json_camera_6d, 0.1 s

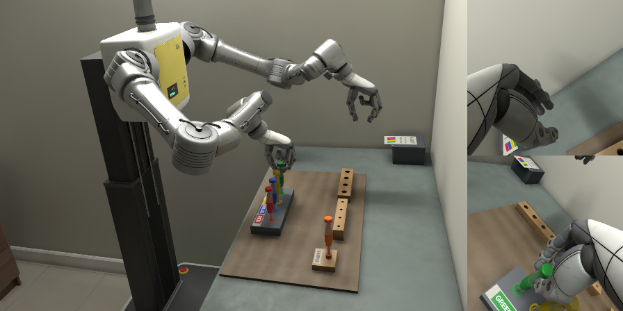R 153 39 1448, 11 90 42, 99 -12 1, 10, tips 16 34 134, 26 61 135, 5 58 133, -12 46 60. L 419 -125 1448, 10 90 42, -95 -3 30, 28, tips 15 -29 134, 26 -72 136, 7 -73 135, -11 -44 71. Camera 793, -10 -90 -42
{"right": {"position": [0.153, 0.039, 1.448], "rotation": [-0.064, -0.415, 0.908, 0.992, -0.124, 0.013], "gripper": 0.010, "thumb": [0.016, 0.034, 0.134], "index": [0.026, 0.061, 0.135], "middle": [0.005, 0.058, 0.133], "ring": [-0.012, 0.046, 0.060]}, "left": {"position": [0.419, -0.125, 1.448], "rotation": [-0.284, 0.426, -0.859, -0.954, -0.034, 0.298], "gripper": 0.028, "thumb": [0.015, -0.029, 0.134], "index": [0.026, -0.072, 0.136], "middle": [0.007, -0.073, 0.135], "ring": [-0.011, -0.044, 0.071]}}

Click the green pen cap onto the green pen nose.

{"right": {"position": [0.154, 0.051, 1.452], "rotation": [-0.062, -0.413, 0.909, 0.993, -0.117, 0.015], "gripper": 0.000, "thumb": [0.020, 0.066, 0.121], "index": [0.023, 0.046, 0.128], "middle": [0.005, 0.046, 0.127], "ring": [-0.012, 0.046, 0.060]}, "left": {"position": [0.421, -0.124, 1.448], "rotation": [-0.283, 0.427, -0.859, -0.954, -0.035, 0.298], "gripper": 0.028, "thumb": [0.015, -0.028, 0.134], "index": [0.026, -0.072, 0.136], "middle": [0.007, -0.072, 0.135], "ring": [-0.011, -0.044, 0.071]}}
